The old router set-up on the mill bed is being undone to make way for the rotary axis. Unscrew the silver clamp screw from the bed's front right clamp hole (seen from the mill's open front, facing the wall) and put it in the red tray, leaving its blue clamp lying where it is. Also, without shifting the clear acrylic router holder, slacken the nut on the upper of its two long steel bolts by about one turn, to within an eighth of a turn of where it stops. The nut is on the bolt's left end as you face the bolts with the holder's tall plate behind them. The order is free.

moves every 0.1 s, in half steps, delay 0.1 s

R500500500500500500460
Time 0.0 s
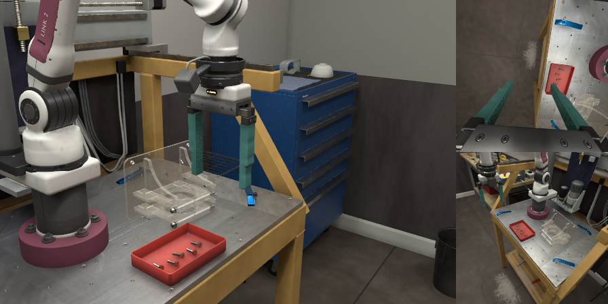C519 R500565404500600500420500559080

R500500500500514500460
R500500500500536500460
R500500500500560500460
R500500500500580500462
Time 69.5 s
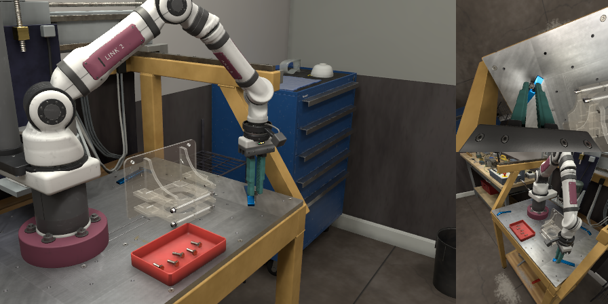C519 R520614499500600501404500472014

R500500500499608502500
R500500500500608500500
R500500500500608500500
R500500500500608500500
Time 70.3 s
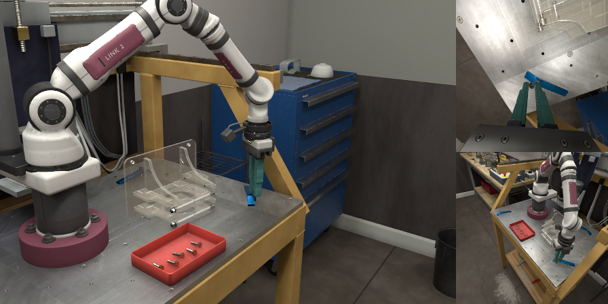C519 R521614500500600500478500598014

R500500500500608500500
R500500500500608500500
R498500499500608500500
R498500499500608500500
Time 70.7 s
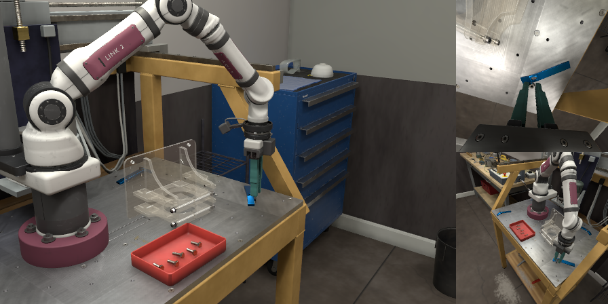C519 R521614499500600500556500583014

R500500500500600500500
R500500500500588500487
R500500500500558500500
R500500500501520498500
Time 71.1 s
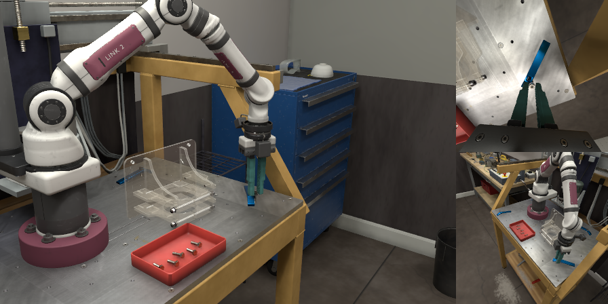C519 R520614499500600499596500527012

R500500500501470498500
R500500500500428500500
R502500501500404500500
R502500501500394500500
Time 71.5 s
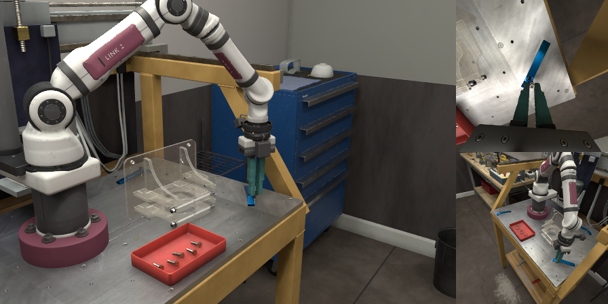C519 R521614499500600500583500555010

R502500501500390500500
R500500500500390500500
R500500500500390500500
R500500500500390500500
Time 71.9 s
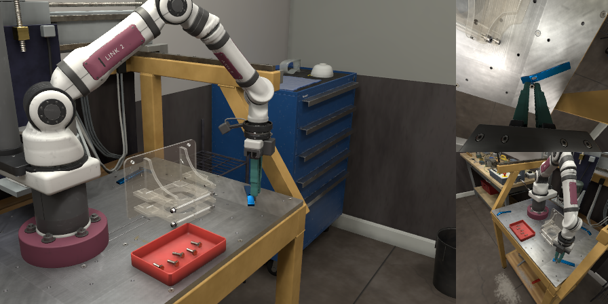C519 R521614499500600500516500599010

R500500500500390500500
R500500500500388500500
R500500500500388500500
R500500500500390500500
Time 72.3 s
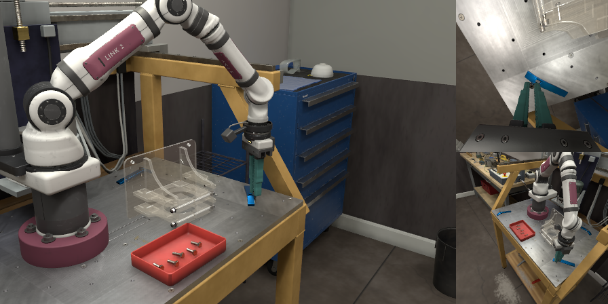C519 R521614500500600500438500578010

R500498500500390500500
R500498500500390500500
R500498500500390500500
R498498499500388500500
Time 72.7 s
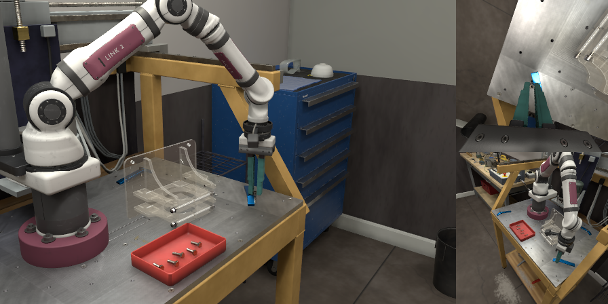C519 R520614500500600500400500507010

R498496499500388500500
R498496499500388500500
R498496499500390500500
R500498500500390500500
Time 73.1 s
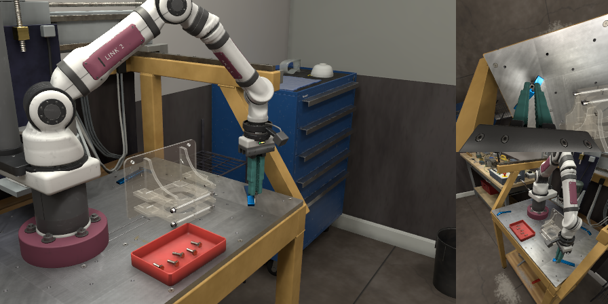C519 R520614499500600500428500431010

R500498500500398500500
R500498500500410500500
R500500500500446500500
R500500500500482500500
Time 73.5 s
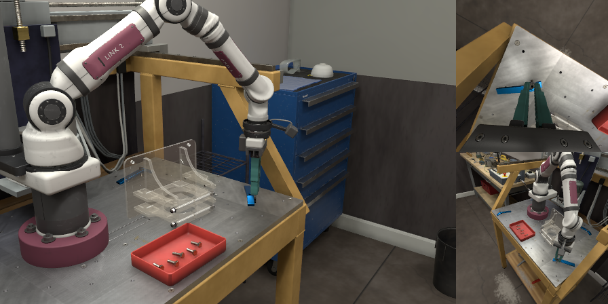C519 R520613499500600500490500401010

hold
hold
R500486500
R500470497
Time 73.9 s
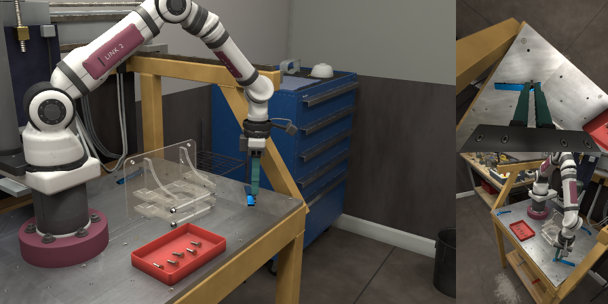C519 R520612499500600500493500400010

R496452492496504502500
R492442484489508504500
R483452460481512506500
R474472435474518511500
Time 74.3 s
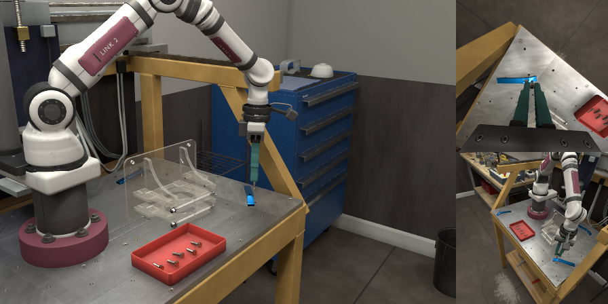C519 R518601495498600493488493401010

R469486424472522511500
R470492420469522512500
R468496419470520513500
R468498419470520513500
